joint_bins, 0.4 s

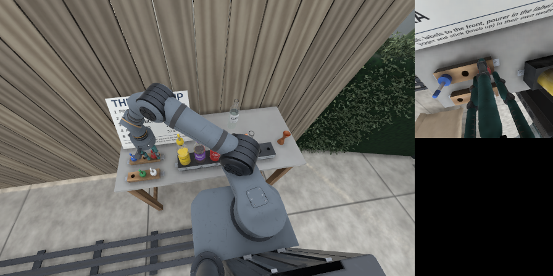R joints -10 -47 60 83 -11 43 16, 449 392 46, 0 0 -100, 49 -87 0, 46. Torso joints 818. Camera 9 158 839, 54 -8 -84, -15 -99 0

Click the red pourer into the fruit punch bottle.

128 128 128 128 128 128 128 36 128
